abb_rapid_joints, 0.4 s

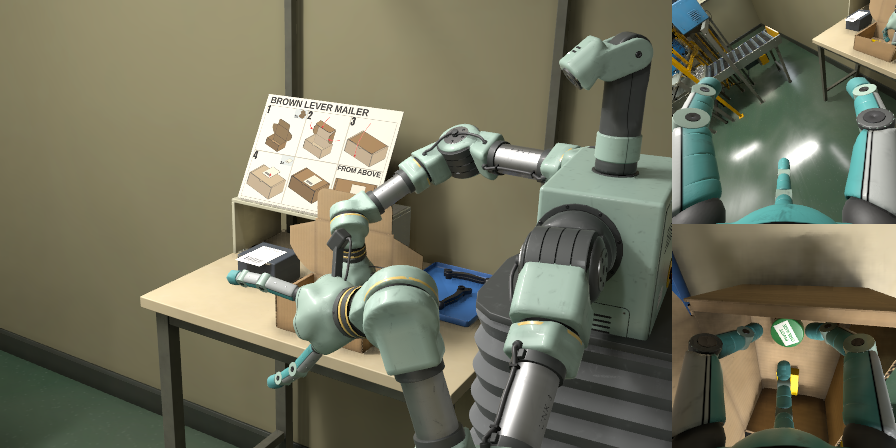R joints 91 26 -123 75 -111 80 152, 570 -249 899, -1 -21 -98, 57 80 -18, 56, tips 0 -36 146, 31 18 146, -31 18 146. L joints -4 49 67 131 -120 112 -124, 349 443 1232, 85 -36 -38, -33 -93 13, 142, tips 0 82 147, 71 -41 147, -71 -41 147. Torso joints 459. Base. Camera -164 1285 1703, 43 -84 -33, -89 -46 1
T_ROB_R: MoveAbsJ [90.8,25.8,-123.2,74.7,-110.9,80.4,151.8], vmax, fine, tool0;
T_ROB_R: g_MoveTo 55.6;
T_ROB_R: Set_thumb [0.0,-35.7,146.5];
T_ROB_R: Set_index [31.0,17.9,146.3];
T_ROB_R: Set_middle [-31.2,17.8,146.4];
T_ROB_L: MoveAbsJ [-4.4,49.3,67.3,131.5,-119.8,111.6,-123.6], vmax, fine, tool0;
T_ROB_L: g_MoveTo 142.1;
T_ROB_L: Set_thumb [0.0,82.0,146.6];
T_ROB_L: Set_index [71.1,-41.0,146.5];
T_ROB_L: Set_middle [-71.1,-41.0,146.5];
Set_torso [458.6];
Set_base [0.0,0.0,0.0];

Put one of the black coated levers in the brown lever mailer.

T_ROB_R: MoveAbsJ [101.7,21.4,-124.7,77.5,-108.6,92.2,145.7], vmax, fine, tool0;
T_ROB_R: g_MoveTo 55.7;
T_ROB_R: Set_thumb [0.0,-35.8,146.4];
T_ROB_R: Set_index [31.0,18.1,146.2];
T_ROB_R: Set_middle [-31.4,17.8,146.3];
T_ROB_L: MoveAbsJ [-4.4,49.2,67.3,131.3,-119.8,111.6,-123.8], vmax, fine, tool0;
